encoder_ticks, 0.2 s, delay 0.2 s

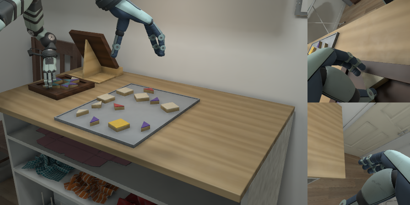R joints 157 46 55 108 72 -16 -31, 480 -250 337, 0 0 -100, 100 0 0, 81, tips 13 -10 103, 18 89 104, 3 90 105, -11 90 102. L joints 130 43 -56 91 -63 -53 -118, 261 481 40, -2 -1 -100, 2 100 -1, 35, tips 13 -16 104, 20 -63 105, 5 -63 105, -8 -34 55. Torso joints 686. Base. Camera 318 -913 499, 27 88 -38, 96 -29 0
3839,2572,2674,3282,2867,1870,1690,81,13,-10,103,18,89,104,3,90,105,-11,90,102,3525,2542,1405,3086,1334,1448,704,35,13,-16,104,20,-63,105,5,-63,105,-8,-34,55,686,0,0,2048

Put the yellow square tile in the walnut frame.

3839,2572,2674,3282,2867,1870,1690,81,13,-10,103,18,89,104,3,90,105,-11,90,102,3548,2530,1387,3095,1325,1437,712,35,13,-16,104,20,-63,105,5,-63,105,-8,-34,55,686,0,0,2048
